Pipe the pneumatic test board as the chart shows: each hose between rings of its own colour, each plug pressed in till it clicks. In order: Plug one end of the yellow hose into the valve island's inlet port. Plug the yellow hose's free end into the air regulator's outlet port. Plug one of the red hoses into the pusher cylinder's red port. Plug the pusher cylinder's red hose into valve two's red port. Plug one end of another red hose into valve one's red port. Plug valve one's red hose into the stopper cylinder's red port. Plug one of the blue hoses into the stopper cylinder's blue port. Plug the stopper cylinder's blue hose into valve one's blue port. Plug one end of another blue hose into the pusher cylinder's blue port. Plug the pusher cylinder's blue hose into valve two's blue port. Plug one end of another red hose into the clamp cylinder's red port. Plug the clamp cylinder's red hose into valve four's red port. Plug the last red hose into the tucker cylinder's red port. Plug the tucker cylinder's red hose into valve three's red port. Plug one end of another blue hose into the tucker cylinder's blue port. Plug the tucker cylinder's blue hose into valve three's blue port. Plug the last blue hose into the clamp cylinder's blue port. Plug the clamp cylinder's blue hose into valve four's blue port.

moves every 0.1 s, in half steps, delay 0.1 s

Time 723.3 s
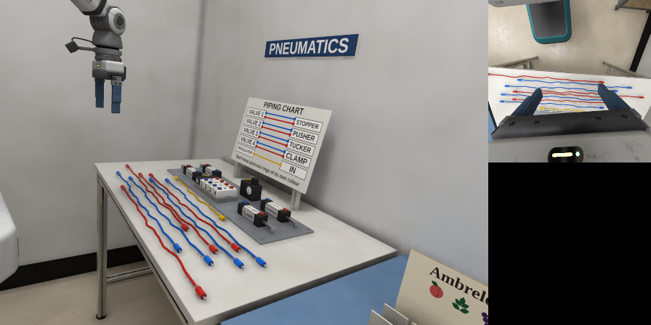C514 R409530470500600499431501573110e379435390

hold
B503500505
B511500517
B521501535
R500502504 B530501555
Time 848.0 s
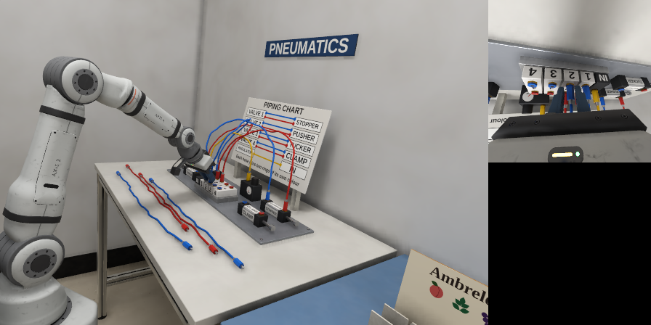C514 R480592531540574554420500560020e408510429

R474470464493496500500
R467466457479490501500
R470470453468482500500
R476480447459476501500
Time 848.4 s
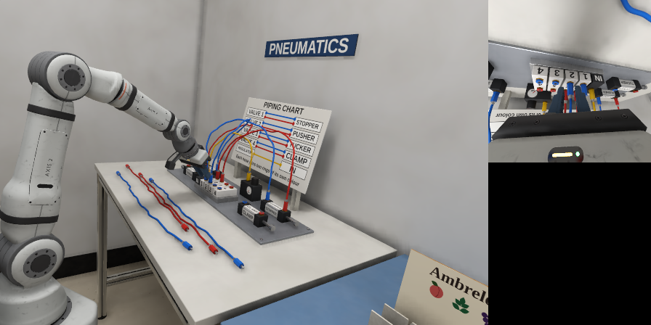C514 R476587525539576552419502558020e403508423

R482490441454474501500
R488496440454474501500
R491498438453474502500
R493502437452474501500
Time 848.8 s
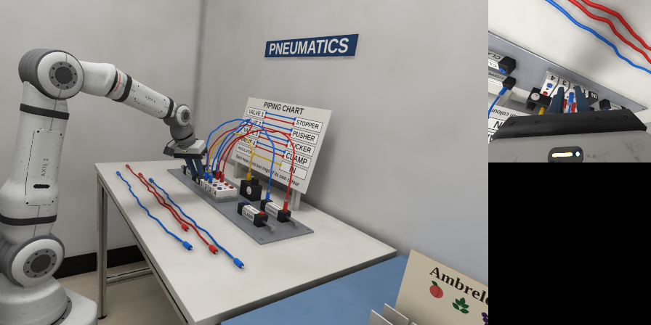C514 R470583512530591530409518537020e401508420

R491502438452474501500
R491502438453474502500
R493502437453472502500
R493504437452472501500
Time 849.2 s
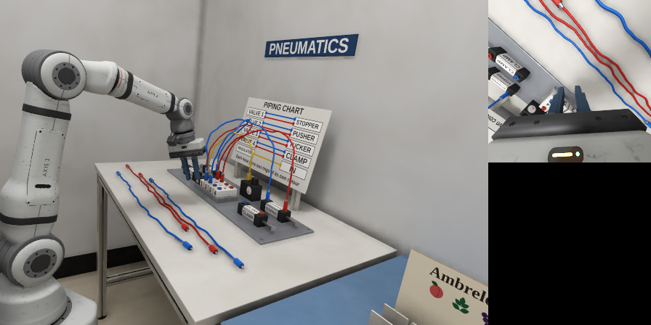C514 R468583500526596505404525515020e402508421

R493502437453474500500
R493502437452474501500
R495502436452474501500
R494502439453474502500
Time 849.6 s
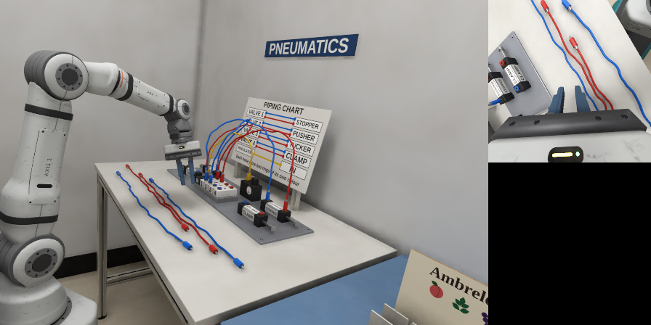C514 R466584485527593474404523483020e402508423

R493504437454474501500
R492510440453474500500
R494524450453474500500
R497540472456476500500
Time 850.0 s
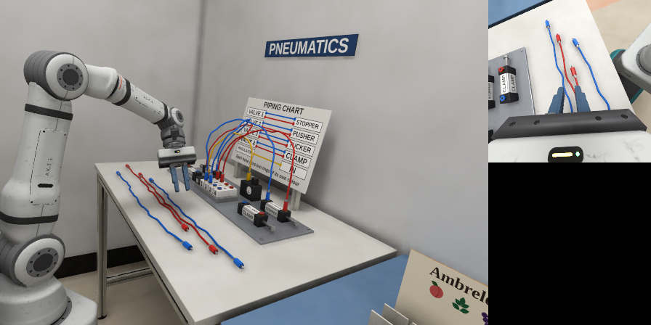C514 R465585473532582452409513461020e402508424

R499546487468482500500
R500542496
R499528498
hold
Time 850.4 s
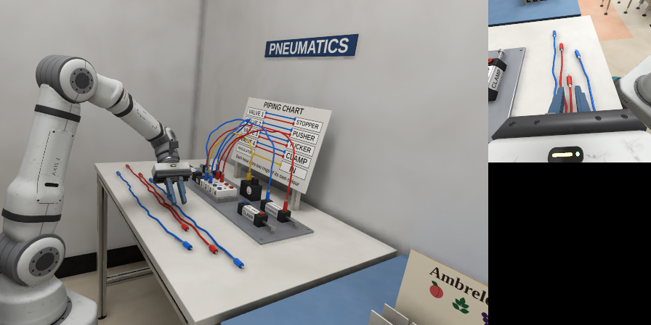C514 R464593467541567437416500446020e404510430

hold
R500500500498500501500
hold
hold
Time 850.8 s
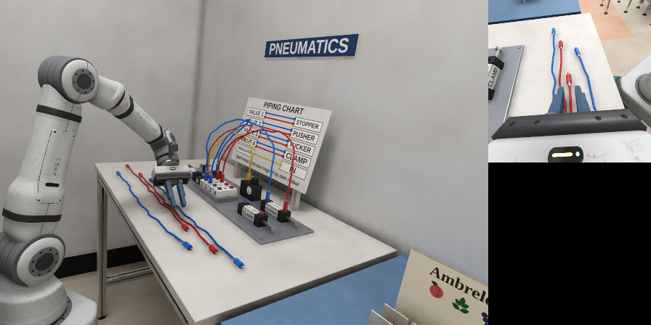C514 R464595467540567437416500446020e404510431

R509506488
R520514474502498499500
R529522462
R530526457502498499500
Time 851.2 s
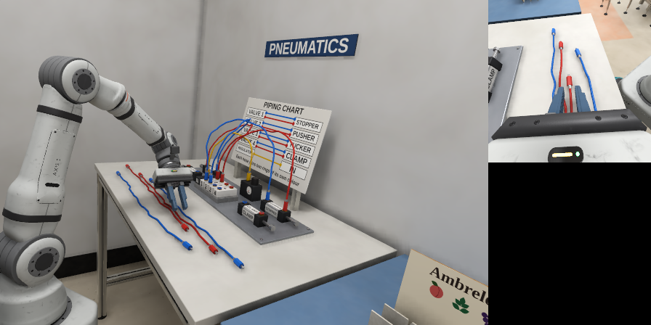C514 R466597464541567437416500445020e405510430

R524530465
R515530477
R509526488
R508520493
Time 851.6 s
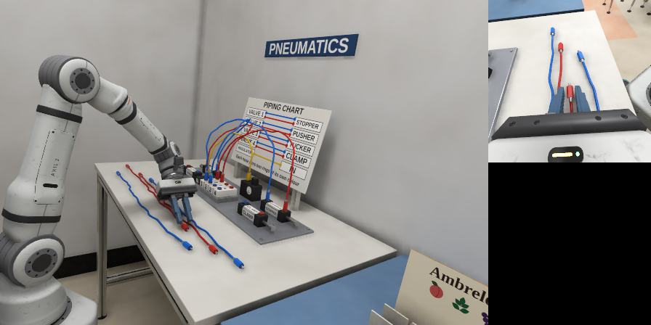C514 R471603457541567438417500445020e406510429

R502510496
hold
hold
hold
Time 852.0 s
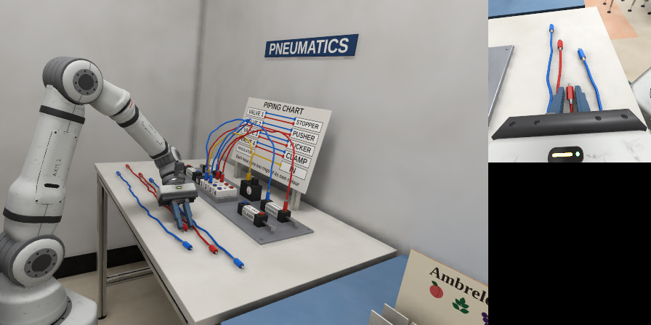C514 R472606456541567438417500444020e407510430

R500500500500498500480
hold
hold
hold
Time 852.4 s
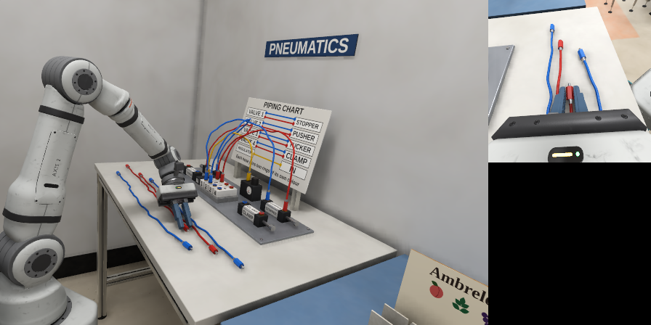C514 R472606456542567439417500444014e407510430

R500496500
R500474500503502501500
R500452500510506501500
R500440500525514499500
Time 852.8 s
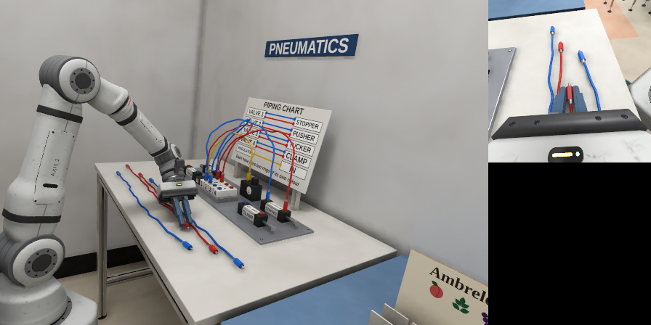C514 R472604456542567439417501444013e406510428

R503438501537522499500
R511440503542526501500
R525446506544526500500
R541458511546526499500
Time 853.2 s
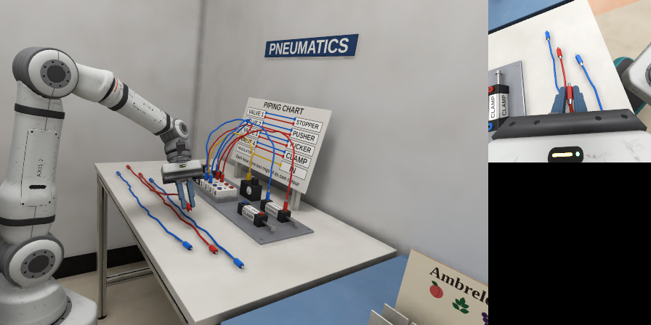C514 R474589456533583454409514461013e400507417

R552468513546526499500
R559480517544526500500
R560488518544524500500
R561492517546524499500
